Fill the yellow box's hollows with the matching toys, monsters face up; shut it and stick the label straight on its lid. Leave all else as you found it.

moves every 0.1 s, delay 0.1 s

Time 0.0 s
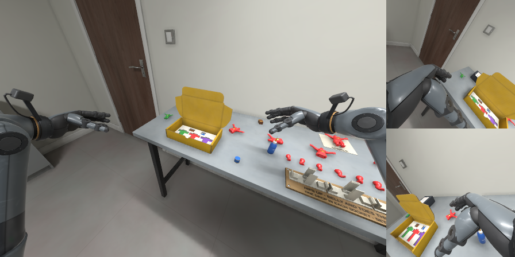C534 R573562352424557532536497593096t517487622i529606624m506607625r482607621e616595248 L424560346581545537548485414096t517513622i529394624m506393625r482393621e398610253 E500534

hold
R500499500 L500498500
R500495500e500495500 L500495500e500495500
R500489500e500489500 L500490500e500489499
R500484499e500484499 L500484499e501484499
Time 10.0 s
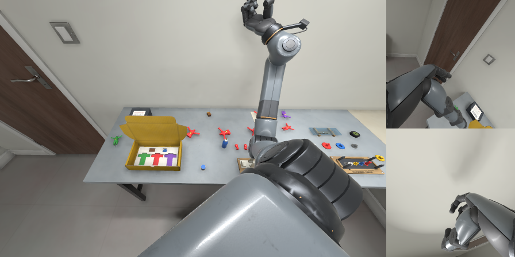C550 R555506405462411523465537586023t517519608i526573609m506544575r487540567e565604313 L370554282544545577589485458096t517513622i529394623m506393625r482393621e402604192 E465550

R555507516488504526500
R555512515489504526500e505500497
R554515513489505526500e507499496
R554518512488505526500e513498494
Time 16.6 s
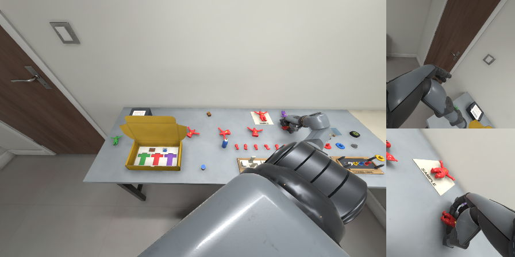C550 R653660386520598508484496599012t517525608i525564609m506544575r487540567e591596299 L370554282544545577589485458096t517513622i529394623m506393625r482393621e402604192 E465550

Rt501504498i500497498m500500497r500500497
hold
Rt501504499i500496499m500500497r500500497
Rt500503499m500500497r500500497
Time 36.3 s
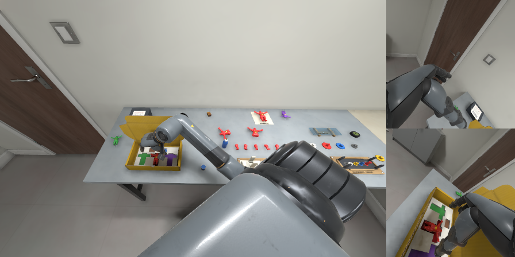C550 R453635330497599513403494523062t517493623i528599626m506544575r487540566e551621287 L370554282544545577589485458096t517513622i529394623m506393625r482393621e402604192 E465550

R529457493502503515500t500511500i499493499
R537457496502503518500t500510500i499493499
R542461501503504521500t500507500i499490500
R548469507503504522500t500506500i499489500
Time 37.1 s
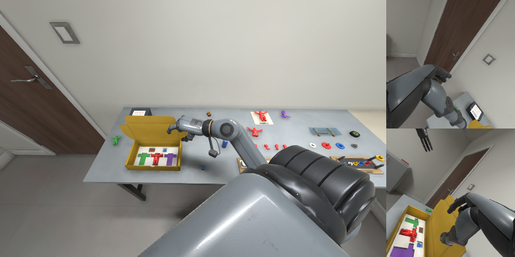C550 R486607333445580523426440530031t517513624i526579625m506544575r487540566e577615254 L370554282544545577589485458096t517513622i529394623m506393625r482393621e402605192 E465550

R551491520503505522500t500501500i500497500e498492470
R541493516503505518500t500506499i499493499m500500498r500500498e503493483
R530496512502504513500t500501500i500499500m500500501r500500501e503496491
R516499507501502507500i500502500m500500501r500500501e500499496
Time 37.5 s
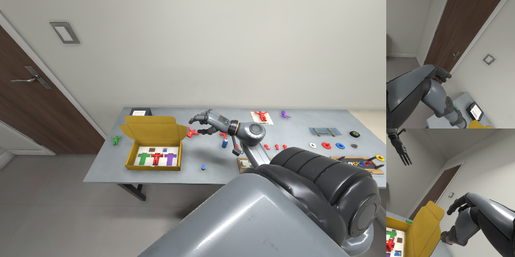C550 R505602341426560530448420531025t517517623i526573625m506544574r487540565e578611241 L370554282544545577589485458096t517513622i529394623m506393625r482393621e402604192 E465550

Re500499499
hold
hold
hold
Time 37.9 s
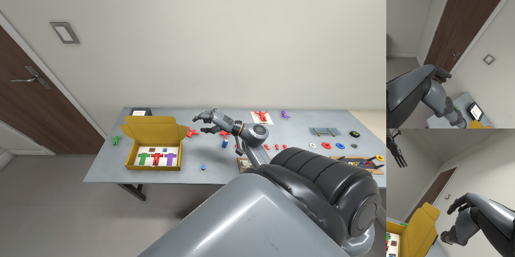C550 R508602342424557531452418530028t517516624i526577625m506544575r487540567e578611240 L370554282544545577589485458096t517513622i529394623m506393625r482393621e402604192 E465550

hold
R500499502500501501500
R499497506501502502500
R498495512502504502500e501502507
R497493519503506503500e503502511
R497491526504509504500e502504515
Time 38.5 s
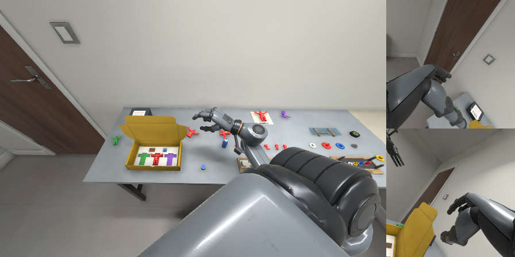C550 R507601345424555535454417531028t517516624i526577625m506544575r487540567e578612242 L370554282544545577589485458096t517513622i529394623m506393625r482393621e402604192 E465550

R497490532505511505500e500506517
R498489537505513505500e499507521
R498489541504516504500e498507524
R499491545502518503500e497507526
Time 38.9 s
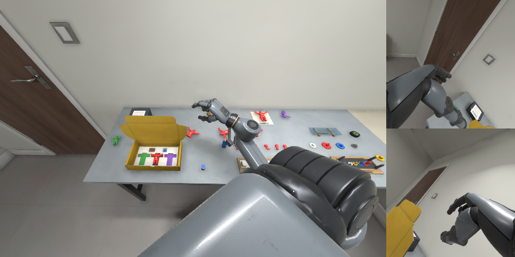C550 R506596359426547549465412532028t517516624i526577625m506544575r487540567e578614250 L370554282544545577589485458096t517513622i529394623m506393625r482393621e402604192 E465550

R500493548501519503500e496506529
R502496549500520501500e495505532
R502501549497521498500
R503506548494521496500e494502536
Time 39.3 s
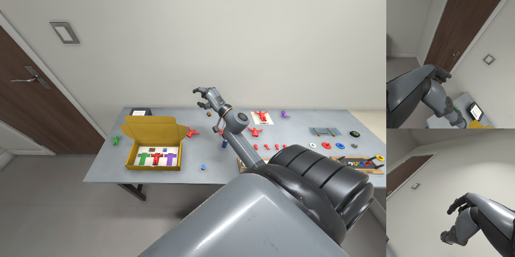C550 R507593380441543568478410538028t517516624i526577625m506544575r487540567e577616263 L370554282544545577590485458096t517513622i529394623m506393625r482393621e402604192 E465550

R504510546492521494500e492500536
R504516542489521491500e491498537
R505518537488520489500e491496537
R506521531486518486500e492494537
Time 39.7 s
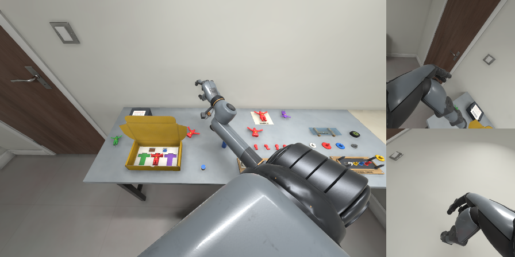C550 R509598400467556576484417554028t517516624i526577625m506544575r487540567e575616278 L370554282544545577590485458096t517513622i529394623m506393625r482393621e402604192 E465550

R507522525484517484500e492492537
R508521519483516483500e492491535
R510518513482514482500
R511516507482512482500
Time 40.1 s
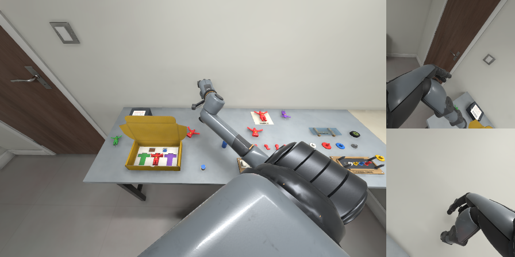C550 R514608411500576565484436575028t517516624i526577625m506544575r487540567e571613294 L370554282544545577590485458096t517513622i529394623m506393625r482393621e402604192 E465550

R512513502483510483500e493487527
R512509499484509484500e494487525
R513506496484508485500e494487522
R512504495485507487500e494489519
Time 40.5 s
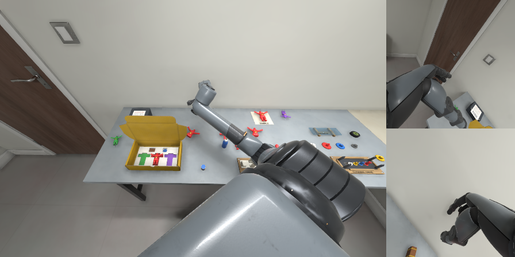C550 R520614412530586542484461591028t517516624i526577625m506544575r487540567e568608306 L370554282544545577590485458096t517513622i529394623m506393625r482393621e402604192 E465550

R510501494488505488500e495490516
R508500494490504490500e496492513
R507499495492504493500e497493510
R505499497494502496500
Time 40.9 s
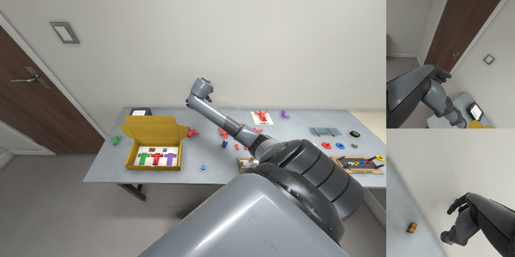C550 R525615409548585523487482597028t517516624i526577625m506544575r487540567e566603313 L370554282544545577589485458096t517513622i529394623m506393625r482393621e402604192 E465550

R503499498497501498500
hold
hold
R500511503500499500500
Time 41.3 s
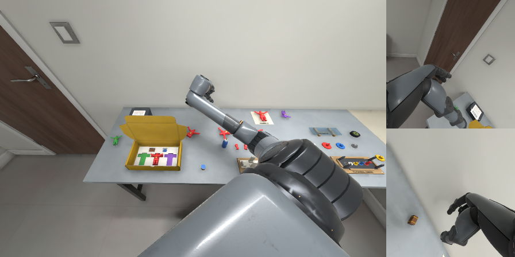C550 R527615407552584517488488599028t517516624i526577625m506544575r487540567e566602314 L370554282544545577589485458096t517513622i529394623m506393625r482393621e402604192 E465550

R502523506
R503530507500499500500
R503530507500498500500
R502531507
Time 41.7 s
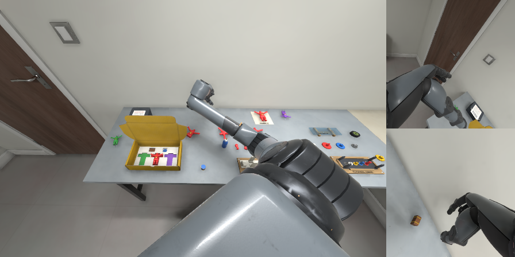C550 R527622410552584517487488598028t517516624i526577625m506544575r487540567e566603313 L370554282544545577589485458096t517513622i529394623m506393625r482393621e402604192 E465550

R502530507500498500500
R503530507500498500500
R503530507
R502529506500498500500
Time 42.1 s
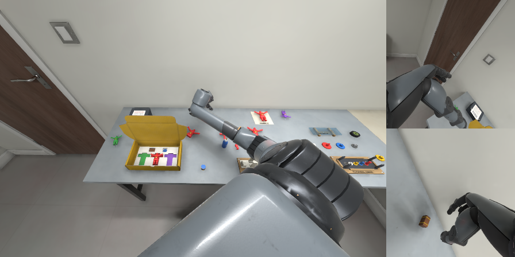C550 R529636413551584518485488598028t517516624i526577625m506544575r487540567e565605311 L370554282544545577589485458096t517513622i529394623m506393625r482393621e402604192 E465550

R502528506
R502525504
R500521502e498500500
R500518500
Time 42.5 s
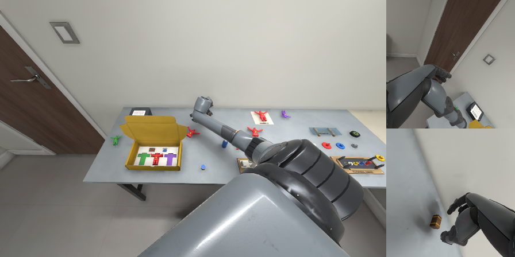C550 R530648415551584519483489598028t517516624i526577625m506544575r487540567e563606311 L370554282544545577589485458096t517513622i529394623m506393625r482393621e402604192 E465550

R501515500
R500510500
hold
hold
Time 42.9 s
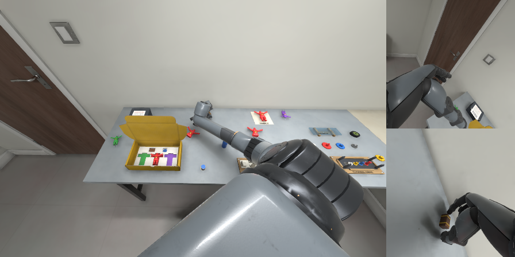C550 R530654416551584519483488598028t517516624i526577625m506544575r487540567e562607311 L370554282544545577589485458096t517513622i529394623m506393625r482393621e402604192 E465550

hold
hold
R501490500
R501481500
R500476500
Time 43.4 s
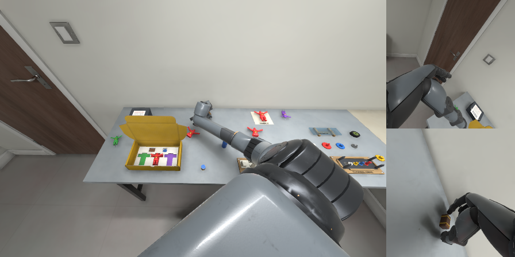C550 R530653416551584519483488598028t517516624i526577625m506544575r487540567e563607310 L370554282544545577589485458096t517513622i529394623m506393625r482393621e402604192 E465550

R500475500
R500475500
R500479500
R500488500
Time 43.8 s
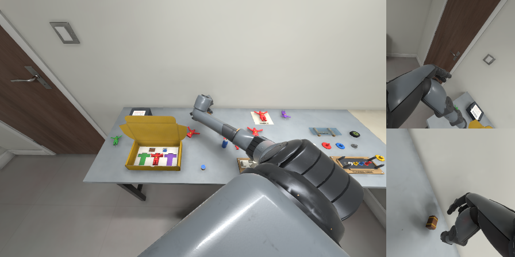C550 R530643416551584519483488598028t517516624i526577625m506544575r487540567e565605311 L370554282544545577589485458096t517513622i529394623m506393625r482393621e402604192 E465550

hold
hold
hold
hold
R499512502500499500500
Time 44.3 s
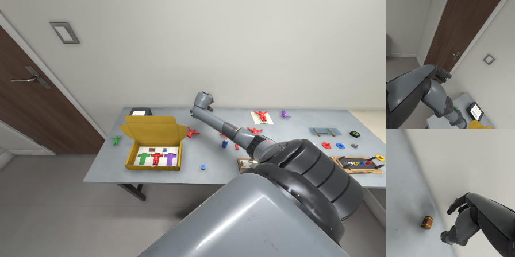C550 R530640416551584519483488598028t517516624i526577625m506544575r487540567e565605312 L370554282544545577589485458096t517513622i529394623m506393625r482393621e402604192 E465550

R497523503
R498526502500499500500
R499523501
R500520500
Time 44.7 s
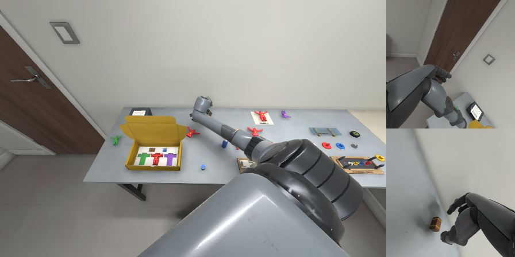C550 R529648417551584519482488598028t517516624i526577625m506544575r487540567e563606311 L370554282544545577589485458096t517513622i529394623m506393625r482393621e402604192 E465550

R499517500
R499510500
R500503500
hold
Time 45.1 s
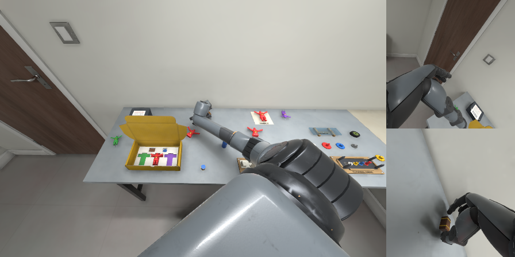C550 R529654417551584520482488598028t517516624i526577625m506544575r487540567e561607311 L370554282544545577589485458096t517513622i529394623m506393625r482393621e402604192 E465550

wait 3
Rt500505500i499495500
hold
Rt500505500i499494500
Rt500505500i499494500
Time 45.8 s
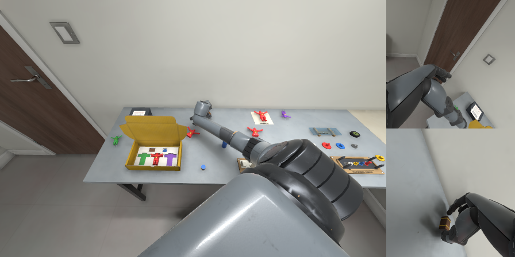C550 R529654417551584520482488598023t517519624i526573625m506544575r487540567e561607311 L370554282544545577589485458096t517513622i529394623m506393625r482393621e402604192 E465550

Rt500505500i499494500
Rt500505500i499494500
Rt500501500i500498500
Rt501504499i500495499m500500499r500500499
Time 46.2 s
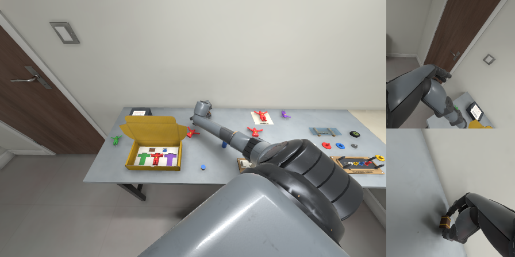C550 R529654417551584520482488598016t516523624i525568626m506544575r487540567e561607311 L370554282544545577589485458096t517513622i529394623m506393625r482393621e402604192 E465550

Rt501509498i499491497m500500497r500500497
Rt501511497i499489496
R500498500i499490497m500500497r500500497
R500493500t502512497i499489497m500500497r500500497
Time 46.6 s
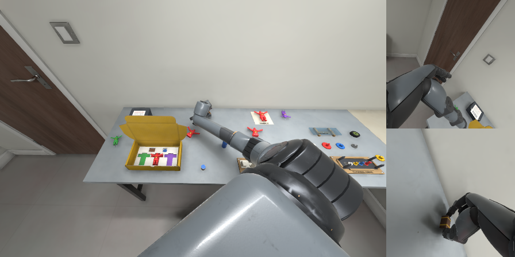C550 R529654417551584520482488598015t516524623i525566625m506544572r487540564e561607311 L370554282544545577589485458096t517513622i529394623m506393625r482393621e402604192 E465550

R500485500t502512498m500500497r500500497
R500476500m500500497r500500497e508494503
R500471500
R500470500t503511498m500500497r500500497
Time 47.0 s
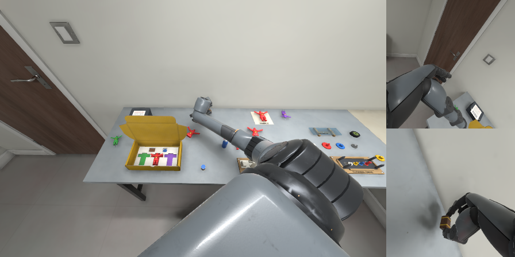C550 R529646417551584520482488598014t516524623i525566625m506544569r487540560e563606311 L370554282544545577589485458096t517513622i529394623m506393625r482393621e402604192 E465550

R500477500
R500489500m500500497r500501498
hold
hold
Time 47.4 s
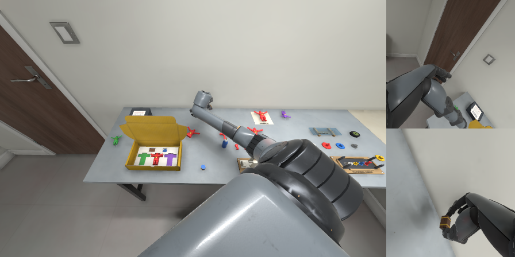C550 R529639417551584520482488598014t516524623i525566625m506544565r487541558e565604313 L370554282544545577589485458096t517513622i529394623m506393625r482393621e402604192 E465550

Rm500501498r500501499
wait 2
R496486497500498500500
R491470493500495500500
R487456488501493500500
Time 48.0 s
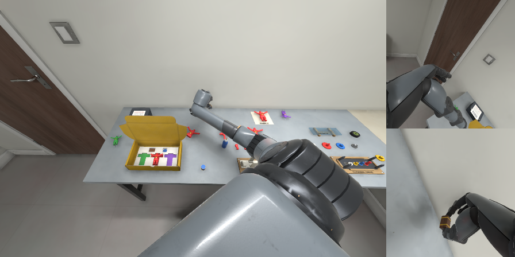C550 R527635416550584521479488597015t516524623i525566625m506545563r487542557e565604313 L370554282544546577589485458096t517513622i529394623m506393625r482393621e402604192 E465550

R485449485500492500500
R484444485500491500500e507489508
R483443486500491500500
R483443485500491500500
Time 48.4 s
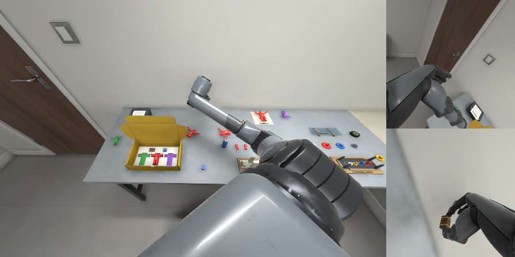C550 R521613410547584528467487594015t516524623i525566625m506545563r487542557e568601314 L370554282544545577589485458096t517513622i529394623m506393625r482393621e402604192 E465550

R482444485499491500500
R481444483499491500500
R478446481500491500500
R473452477500490500500
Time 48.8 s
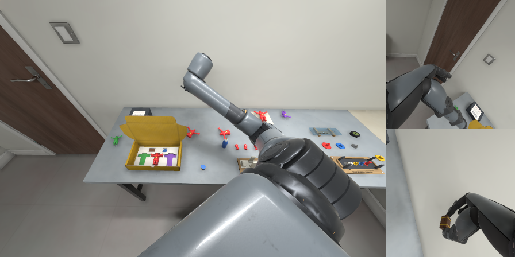C550 R512588403543584534454488588015t516524623i525566625m506545563r487542557e567596320 L370554282544545577589485458096t517513622i529394623m506393625r482393621e402604192 E465550

R469458473499490500500
R463466468499490500500e481489515
R459475464500489500500
R456485462500490500500
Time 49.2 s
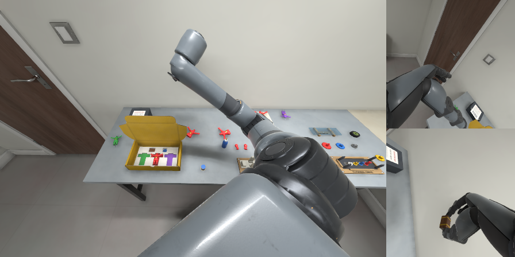C550 R498572391537584540441488580015t516524623i525566625m506545563r487542557e560591327 L370554282544545577589485458096t517513622i529394623m506393625r482393621e402604192 E465550

R455492461500490501500
R454497460499491501500
R454500460499491500500
R454500460500491500500
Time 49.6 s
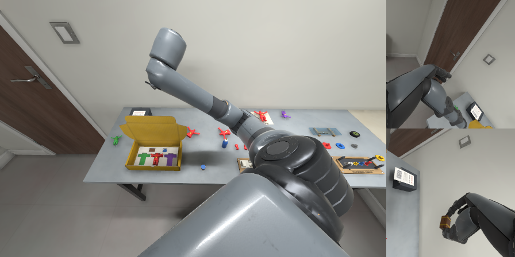C550 R478569374531584545430488571015t516524623i525566625m506545563r487542557e548590330 L370554282544546577590485458096t517513622i529394623m506393625r482393621e402604192 E465550

R454501460500491500500
R455504460499490500500
R456509462499489500500
R460519465500488501500
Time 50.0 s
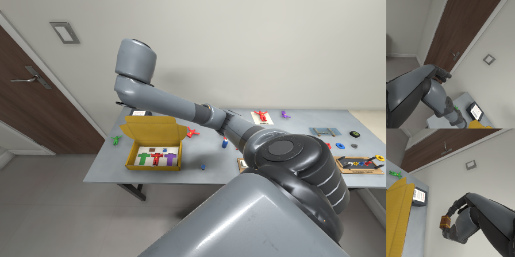C550 R455571355524584549420489558015t516524623i525566625m506545563r487542557e531590330 L370554282544546577590485458096t517513622i529394623m506393625r482393621e402604192 E465550

R465531468500488501500e494511491
R474544476500488501500e508516490
R484554484499488500500e521520488
R493559492499489500500e531521487
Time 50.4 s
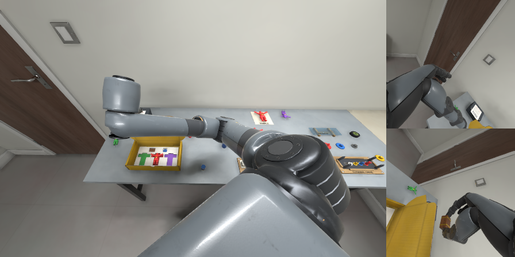C550 R444585345516584553412488545015t516524623i525566625m506545563r487542557e530594327 L370554282544545577589485458096t517513622i529394623m506393625r482393621e402604192 E465550

R498561497500490501500
R501561500500491501500
R502561500500491500500
R502560500500491500500
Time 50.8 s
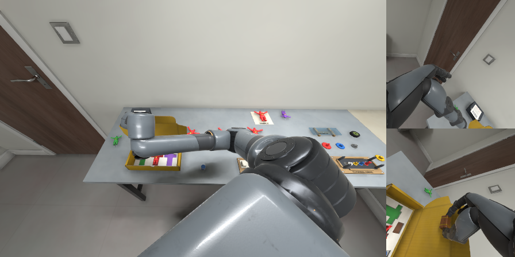C550 R442612343508584554406488532015t516524623i525566625m506545563r487542557e543602321 L370554282544545577589485458096t517513622i529394623m506393625r482393621e402604192 E465550

R501557500500492500500
R501547500500494501500
R501535500
R501519500e504501498
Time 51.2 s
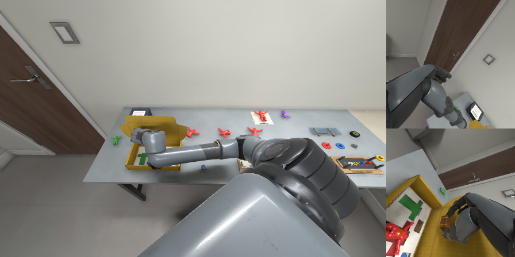C550 R442634343502584555403488522015t516524623i525566625m506545563r487542557e553606315 L370554282544545577589485458096t517513622i529394623m506393625r482393621e402604192 E465550

R500506500e501498502
Re500499501
hold
hold
hold
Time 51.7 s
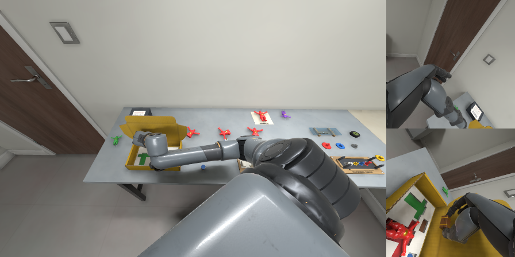C550 R442637343502584555403488522015t516524623i525566625m506545563r487542557e554606314 L370554282544545577589485458096t517513622i529394623m506393625r482393621e402604192 E465550

hold
R501508500494499496500
R502516499489499493500
R502520499490500494500
R501522499493500496500
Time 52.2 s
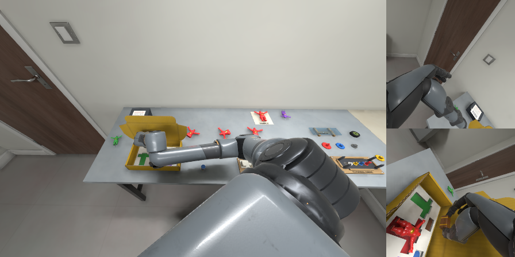C550 R443642343507588546403496522015t516524623i525566625m506545563r487542557e553606315 L370554282544545577589485458096t517513622i529394623m506393625r482393621e402604192 E465550

R501521499
R501518499
R500511500
R500504500
